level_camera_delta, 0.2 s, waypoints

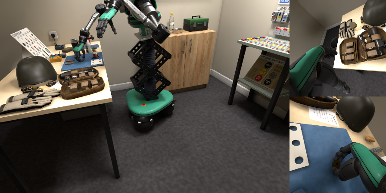R -560 433 1398, 0 100 0, -50 0 -86, 19, tips 16 31 123, 23 64 125, 6 66 125, -10 43 56, -22 42 51. L -229 175 1039, 0 100 -1, 69 1 73, 96, tips 15 12 123, 21 -106 124, 4 -106 125, -12 -107 122, -28 -104 102. Base. Camera 1207, -3 51 86, 100 5 0

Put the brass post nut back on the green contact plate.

R499455500500482500485t500504499i500498500m500497499r500500500l500500500 L500500500 B500500500
